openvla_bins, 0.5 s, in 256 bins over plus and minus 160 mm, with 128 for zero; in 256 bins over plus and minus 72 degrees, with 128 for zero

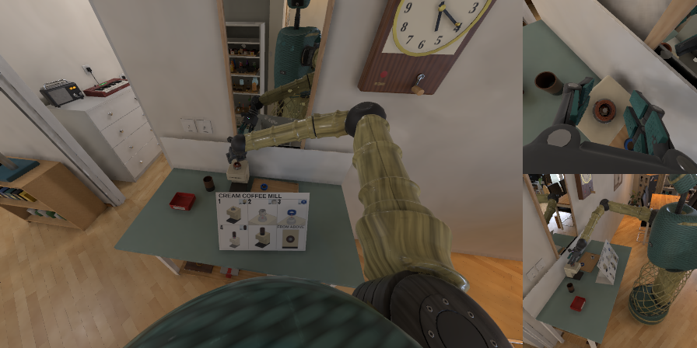R -148 -95 1005, -24 17 96, 92 -27 28, 62. Base. Head -21 44. Camera 1628, 0 -72 -70

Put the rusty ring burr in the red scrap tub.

127 137 140 129 128 128 141 128 128 128 128 128
